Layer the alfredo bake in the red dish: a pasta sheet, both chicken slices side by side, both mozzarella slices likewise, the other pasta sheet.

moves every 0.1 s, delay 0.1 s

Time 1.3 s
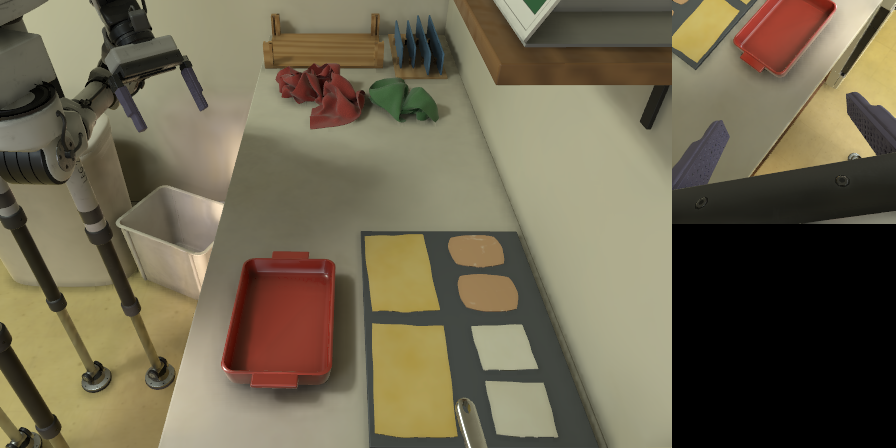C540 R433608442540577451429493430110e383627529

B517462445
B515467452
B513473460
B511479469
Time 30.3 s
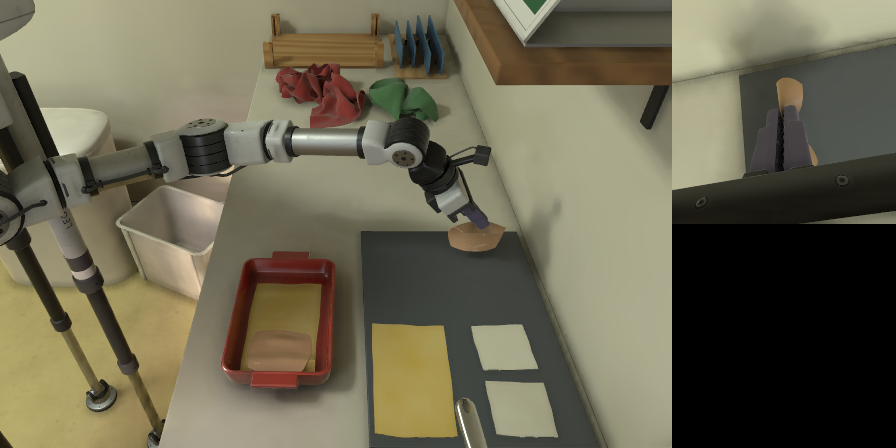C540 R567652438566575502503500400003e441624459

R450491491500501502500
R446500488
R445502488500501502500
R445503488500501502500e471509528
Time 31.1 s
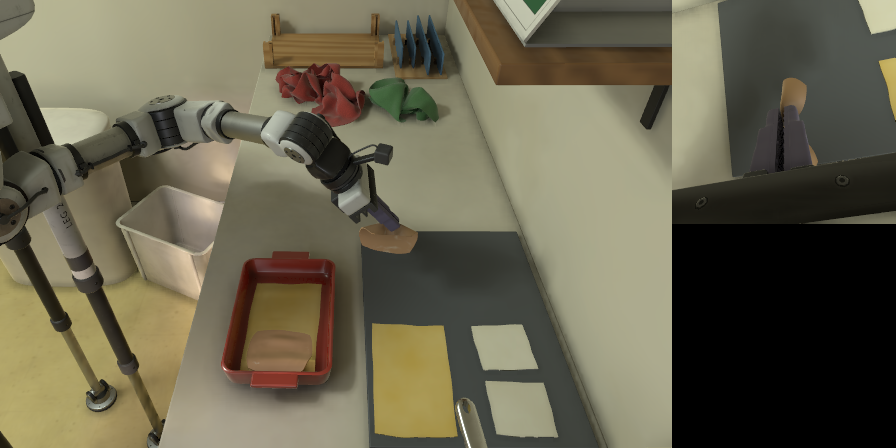C540 R523649429564577500500500400003e417627484

R445501488500501502500
R445502489500502502500
R446502489
R448502488500501502500
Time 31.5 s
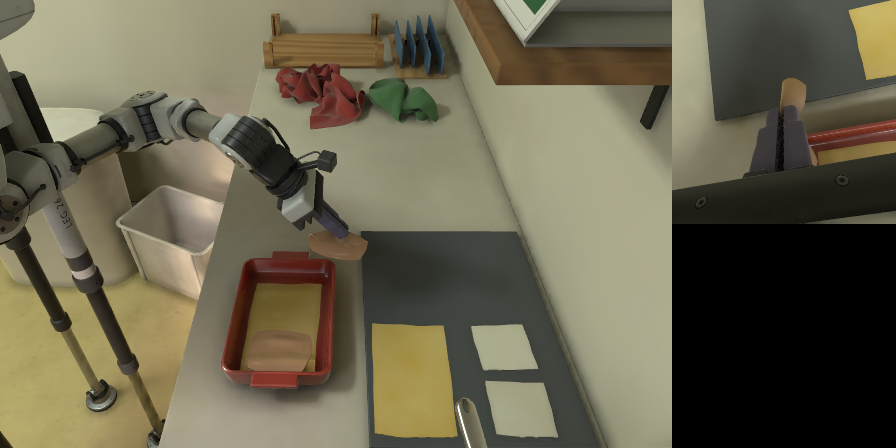C540 R500650424563578499499500400003e406628490

R451501489500501502500
R461501491
R472501494499500502500
R485501496
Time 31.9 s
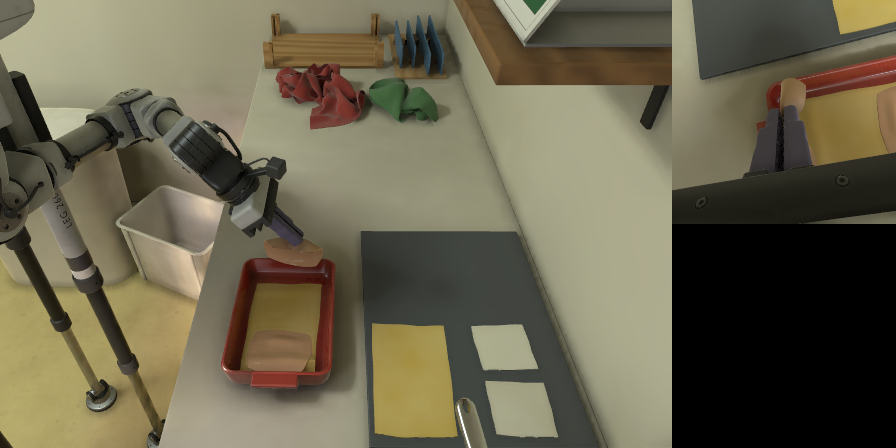C540 R484650421561579499498500400003e399629493

hold
hold
hold
hold
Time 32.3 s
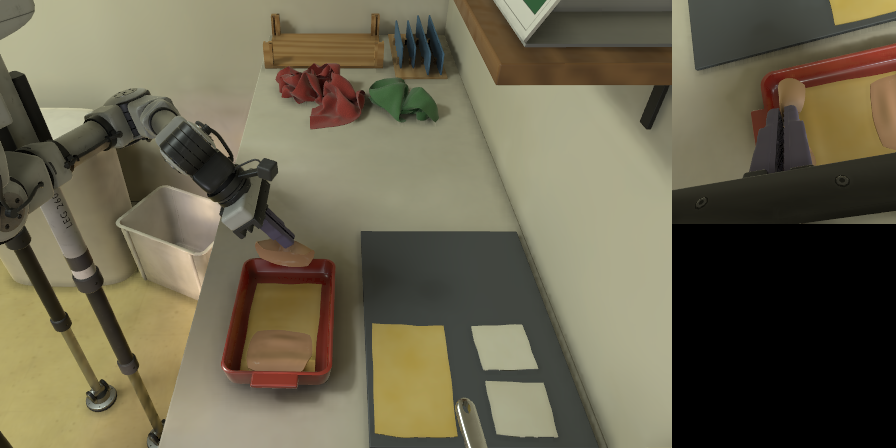C540 R482650420561580499498500400003e399629493

hold
hold
hold
hold
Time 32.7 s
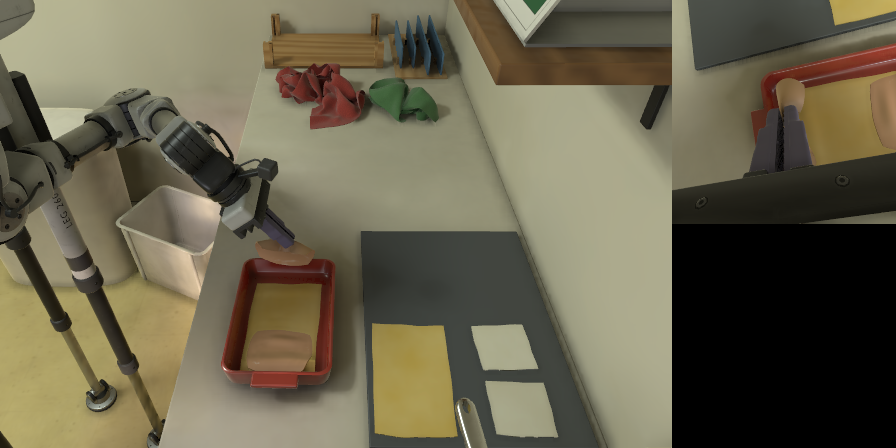C540 R482650420561580499498500400003e399629493

hold
hold
hold
hold
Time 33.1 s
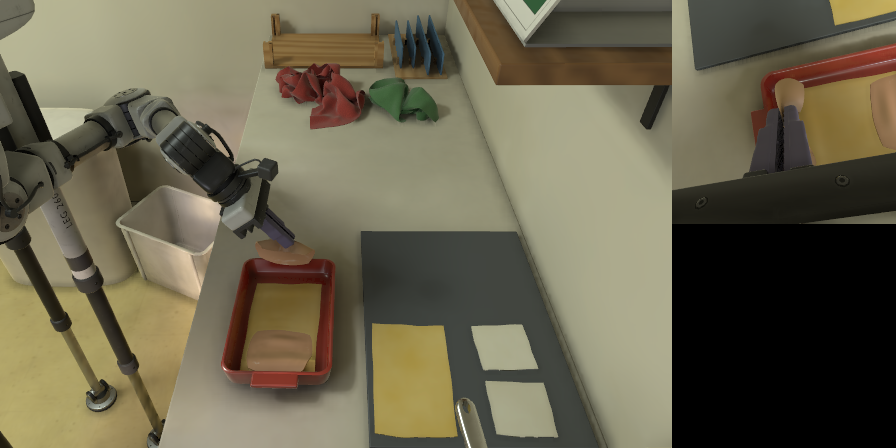C540 R482650420561580499498500400003e399629493

R500510496
R500521492
R500526486
R499524483
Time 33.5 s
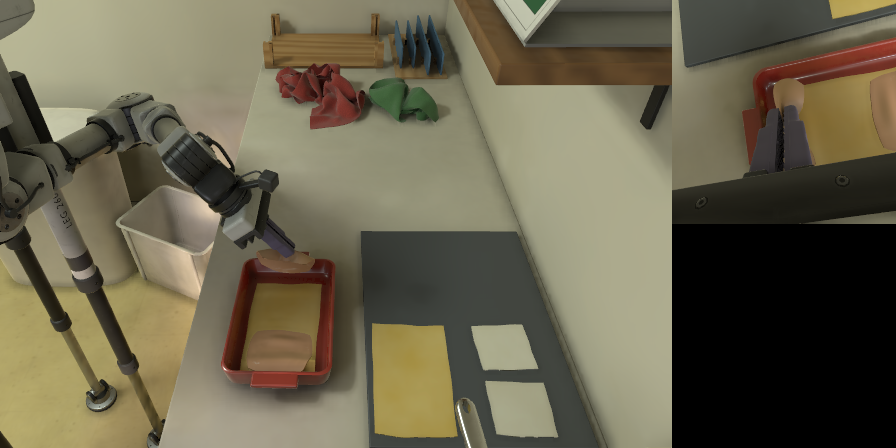C540 R483657417560580499498500400003e401632492

R499520480
R499517479
R499514481
R499513484500501500537
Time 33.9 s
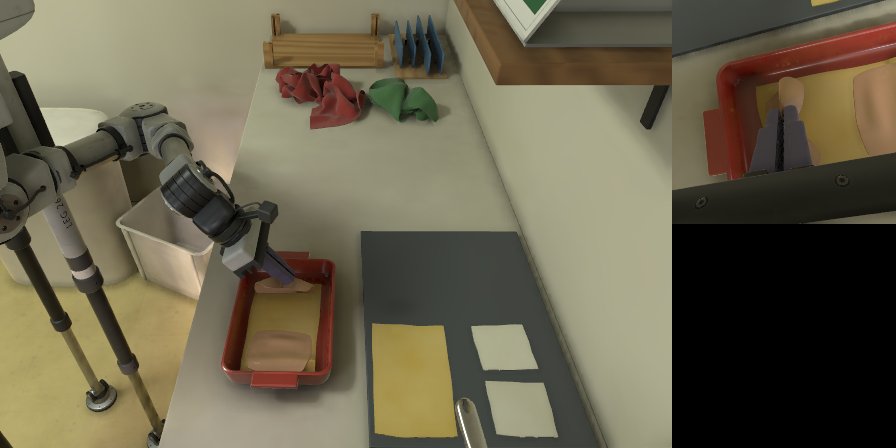C540 R482665409561580499498500400003e407635489

R500508491
R500503497500500500500
hold
hold
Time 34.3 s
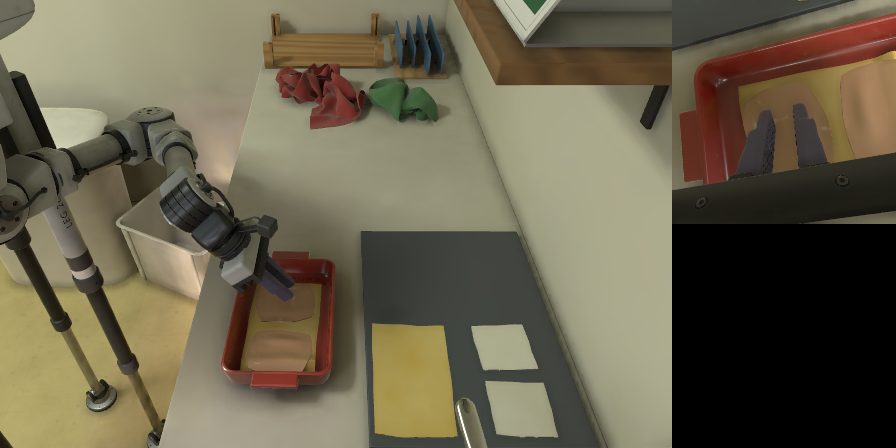C540 R482667406561580499498500400033e409636488

hold
hold
hold
R497488500
R496476499
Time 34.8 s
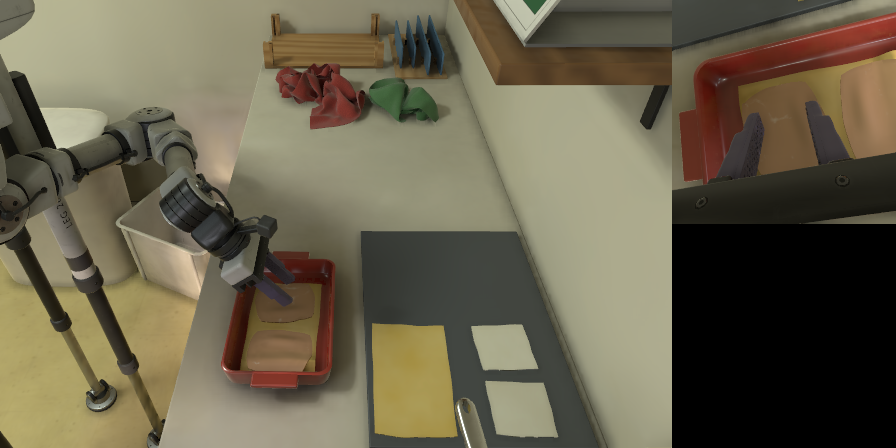C540 R482665406560580499498500400040e409635488

R504467494500500499500
R517467487500500499497
R533479481500500499497
R544493477
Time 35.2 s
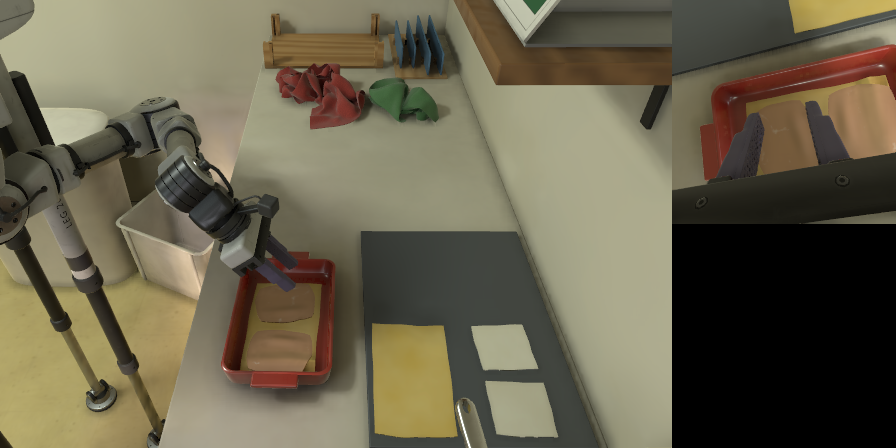C540 R488653402561579498498500400040e417628483

R550502475500501498500
R551503475500501498496
R551503476500500498500
R551503476500500498500
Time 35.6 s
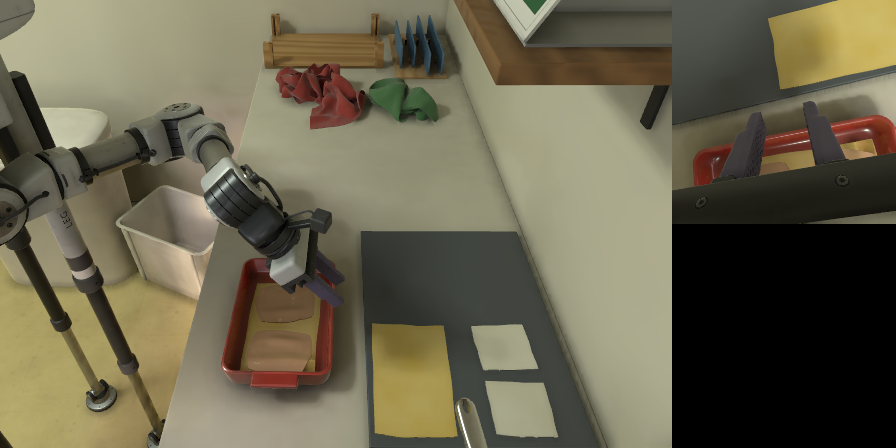C540 R509654392562578498497500400036e431627471

R551504476500501498500
R551504476500501497500
R551503476
R551503475500500498497
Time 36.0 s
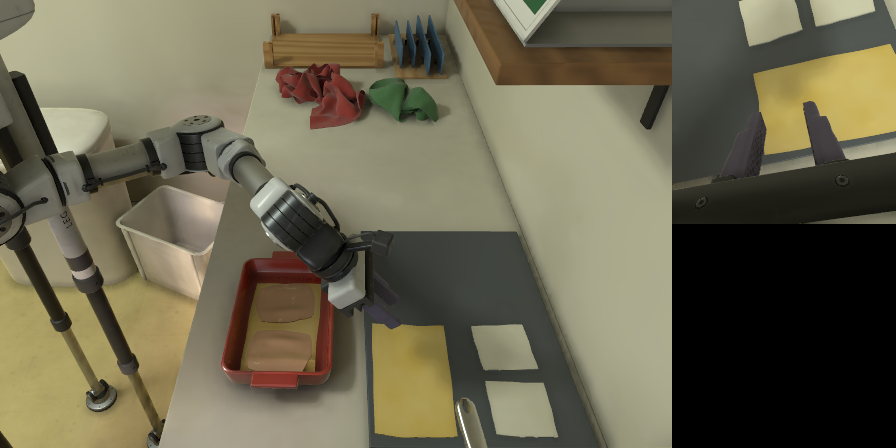C540 R530655382564577498496500400036e442626457

R551503475500501498500
R551504476500501497500
R551504477
R550505476
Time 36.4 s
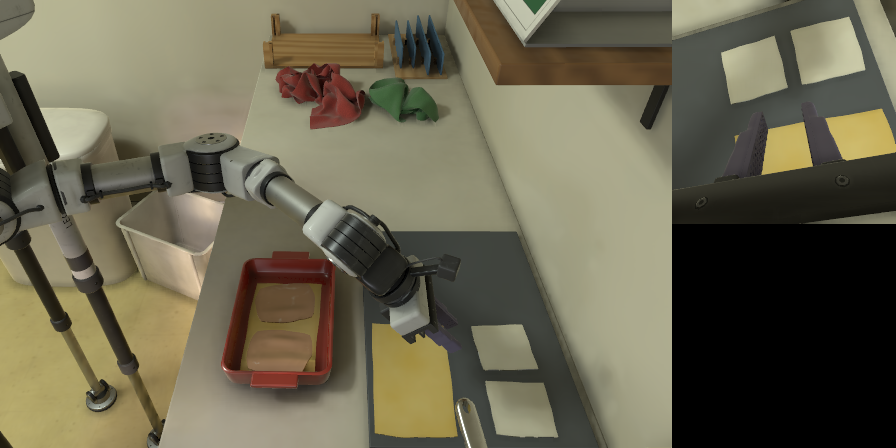C540 R551656371565576497496500400033e451625438

R548509477500500498500
R544514479
R533516484500500498500
R522513489
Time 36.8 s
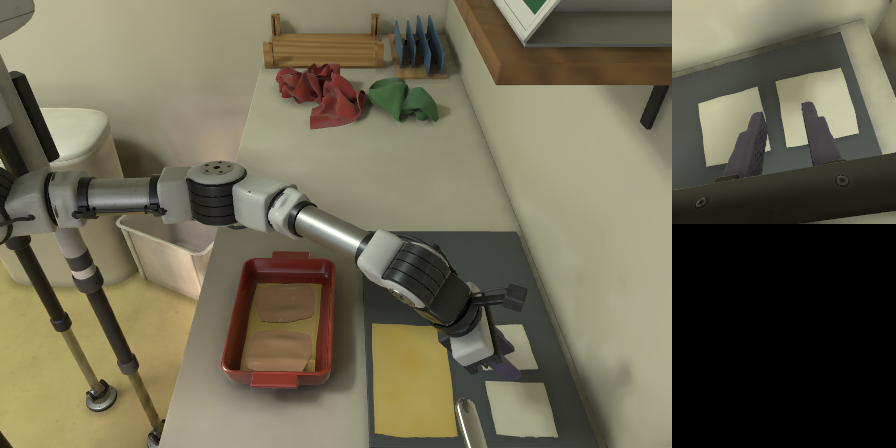C540 R568661363566575497496500400033e455625416

R512507496
hold
hold
hold
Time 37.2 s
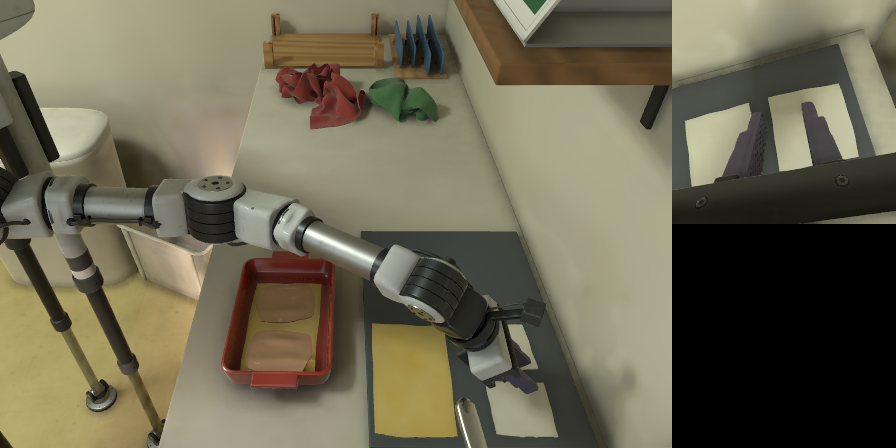C540 R571663362566575497496500400033e456626411

hold
R501509500
R502518500
R501522500500499500500
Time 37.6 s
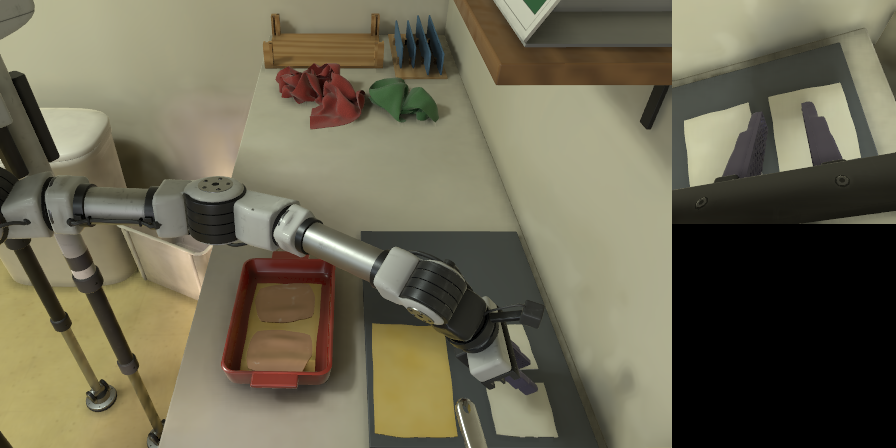C540 R572667362567575497496500400033e456627411

R501520500
R501516500
R500513501500500500492
R500508500
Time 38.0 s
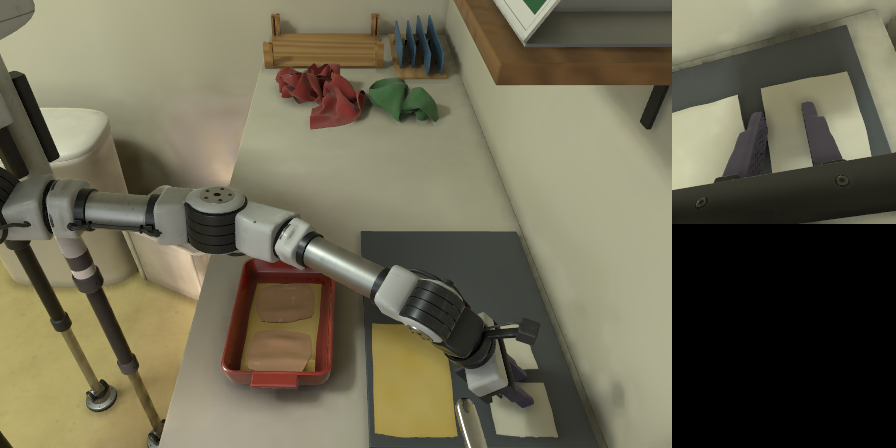C540 R572673362567574498497500400033e455630410

R500505500500500500490
R500506500
hold
R500506501500500501490
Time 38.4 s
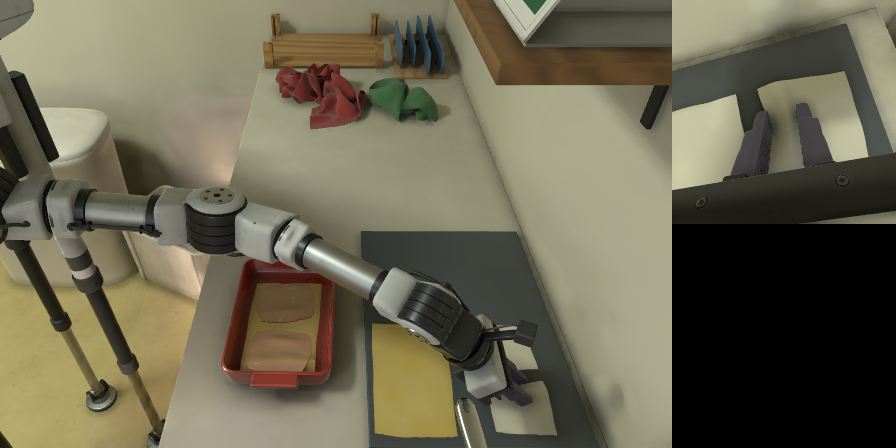C540 R572673362568574497496500400024e455631410

R500505500500500501490
R500505500500500501492
R500504500500500501492
hold
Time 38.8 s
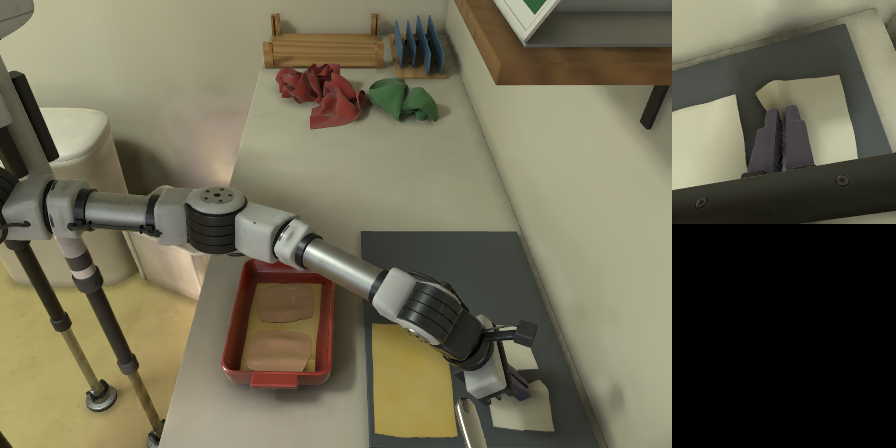C540 R572673361568574497496500400005e455631411

R500504501500500501495
hold
hold
hold
R500493503
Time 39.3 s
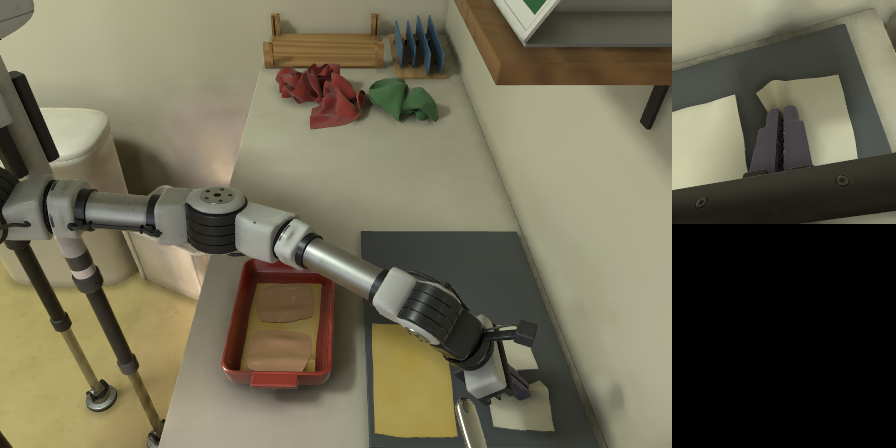C540 R572673361568574497496499400003e455631411

R500480504
R500462505
R497452506
R487452507501500501500
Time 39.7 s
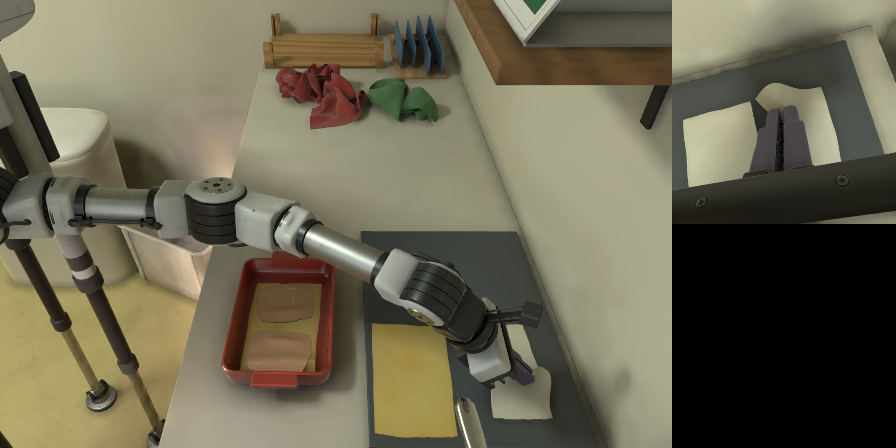C540 R571660363567574497496500400003e456624413

R473461507
R459477507500499501500
R450491507
R446499506500500502500
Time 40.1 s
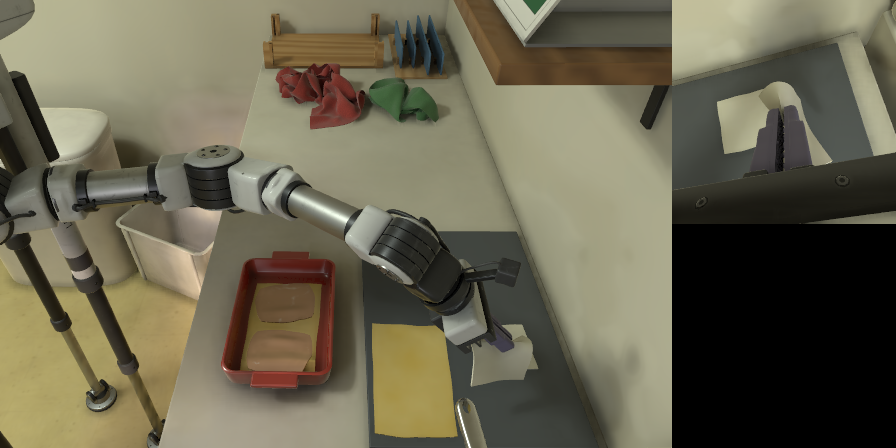C540 R556649366567574498497500400003e453620430

R444502505500500503500
R444502505500500503500
R444503505
R445502505500500503500
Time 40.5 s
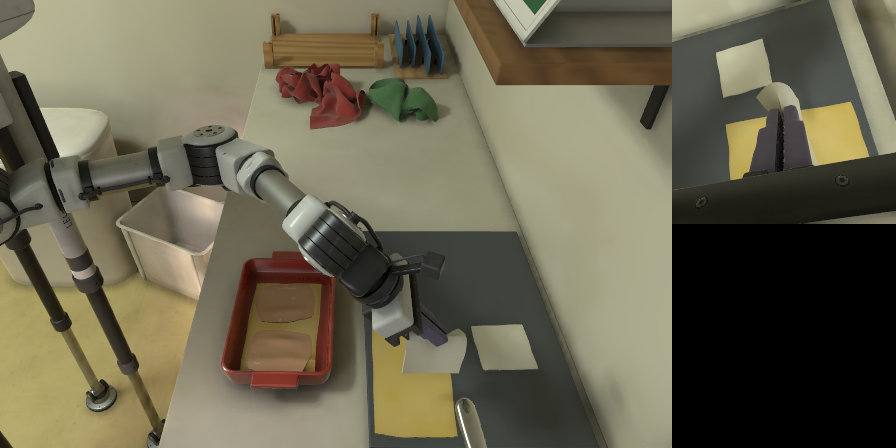C540 R533649368565576498497500400003e448621445

R445502505
R444502505
R444502505500499502500
R444502505500499503500
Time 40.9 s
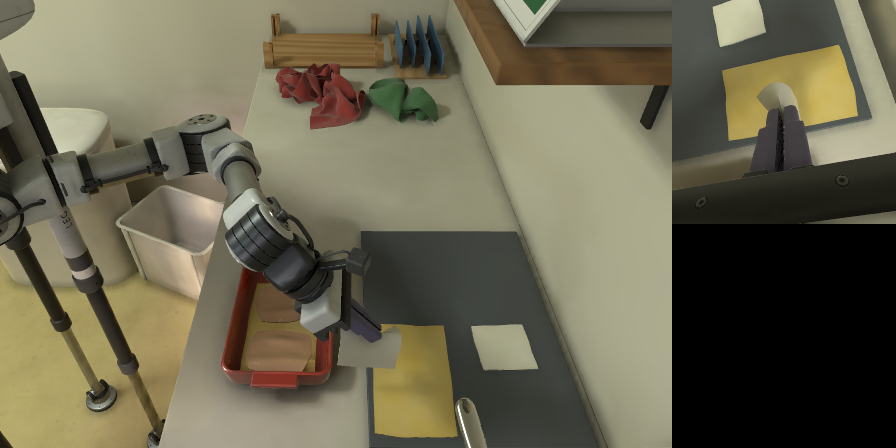C540 R511649370564577498497500400003e444622455

R445501505
R447501504500500502500
R451501504
R461502503500500502500
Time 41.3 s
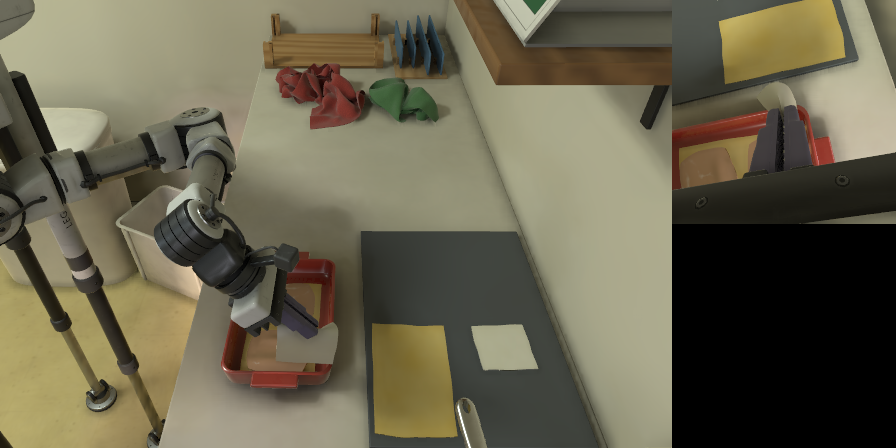C540 R489649372562578498497500400003e440622461

R472502502
R486501501
hold
R499500500
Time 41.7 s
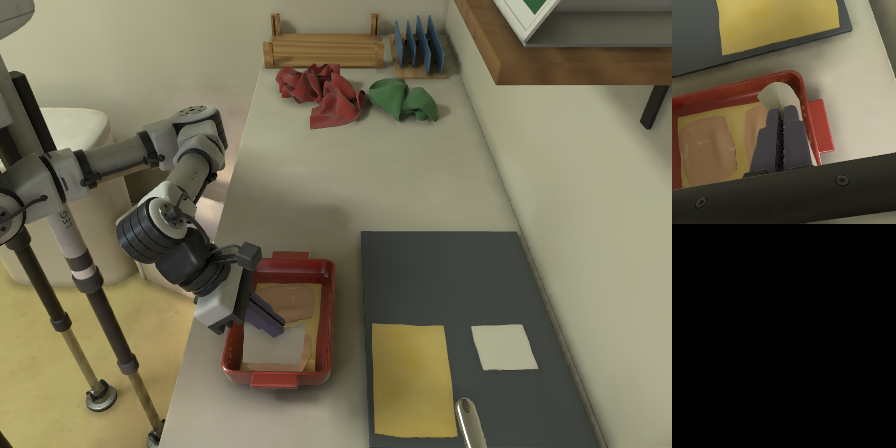C540 R481650372561579498497500400003e439622462

hold
R500500500
hold
hold
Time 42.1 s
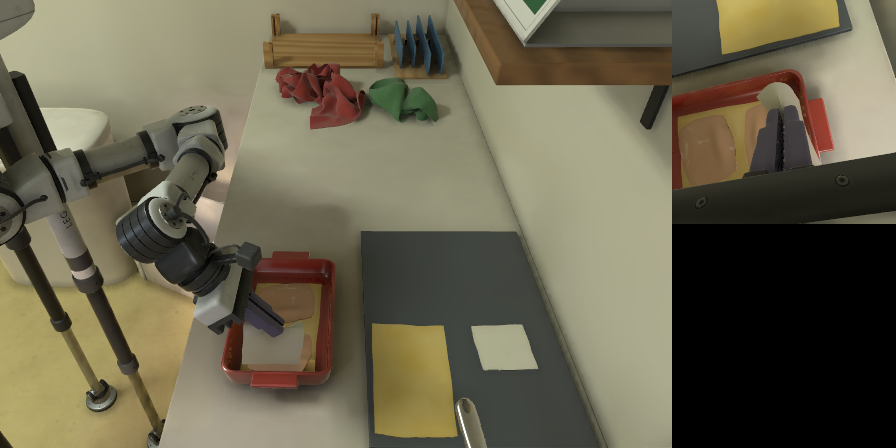C540 R481650372561579498497500400003e439622462

hold
hold
hold
hold
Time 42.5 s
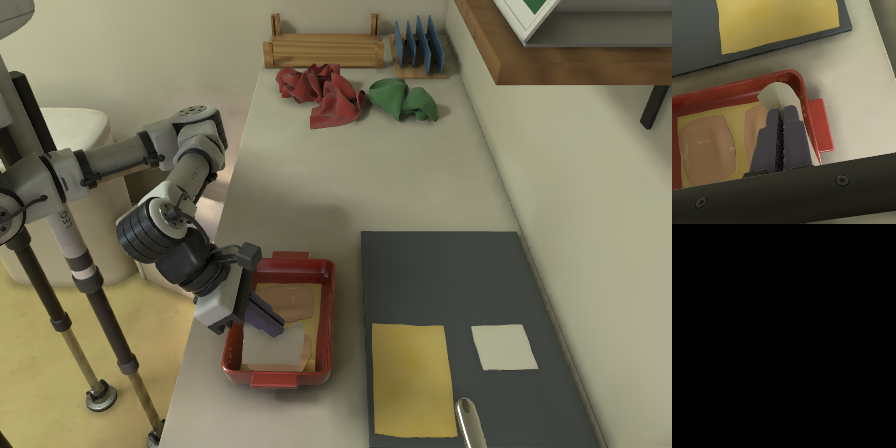C540 R481650372561579498497500400003e439622462

hold
hold
R500511504
R500521509
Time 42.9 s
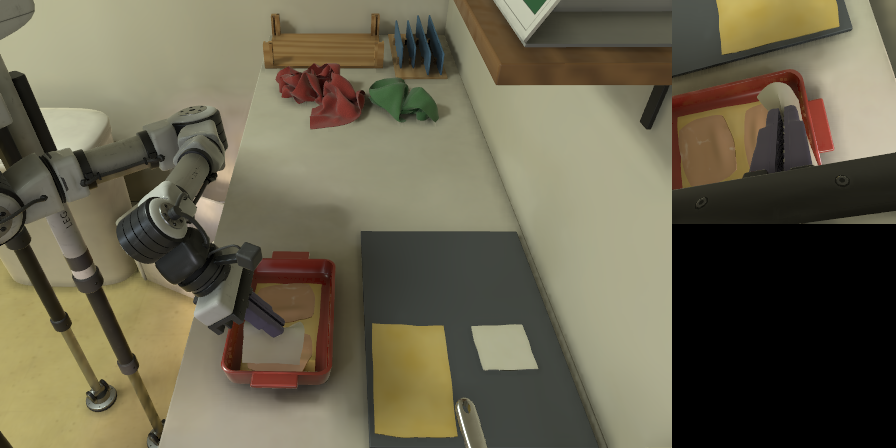C540 R481651373561579498497500400003e439623462

R500525515500499500500
R500522520
R500519522
R501516522
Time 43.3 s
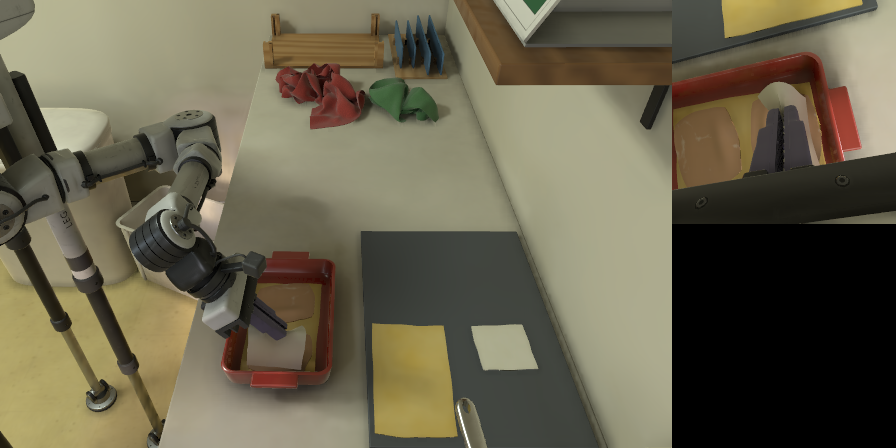C540 R482661380561579499498500400003e433628470

R501515520
R500513517500500500537
R500508510
hold
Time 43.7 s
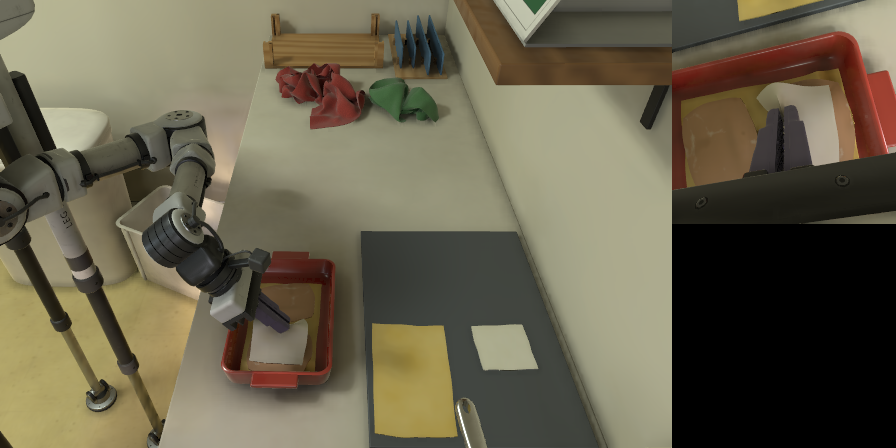C540 R482666387561579499498500400003e426632476

hold
hold
hold
hold
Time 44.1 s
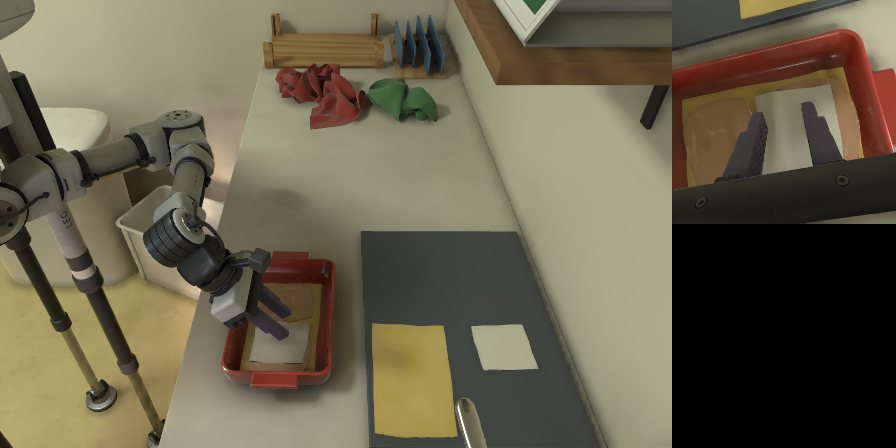C540 R482666387561579499498500400040e426632476

hold
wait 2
R496488500
R496476500
R508468499
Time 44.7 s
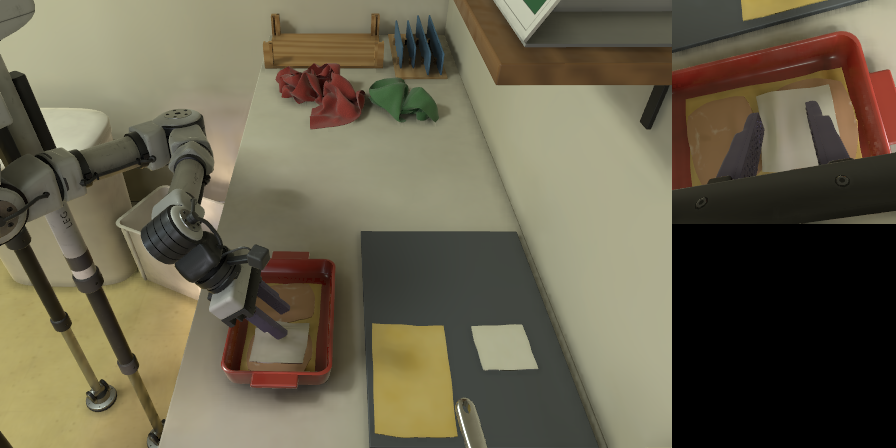C540 R481661387561579499498500400040e427629476

R525470496500500499497
R542482494
R552495494500499498500
R557503494
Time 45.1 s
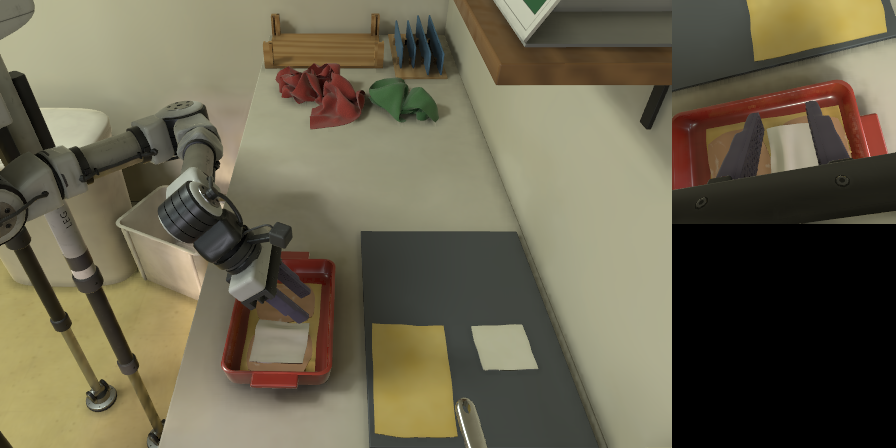C540 R496653386561579499499500400037e432625470

R557504494500499498500
R557503493500499498500
R557503493500500497497
R557504494500500497500
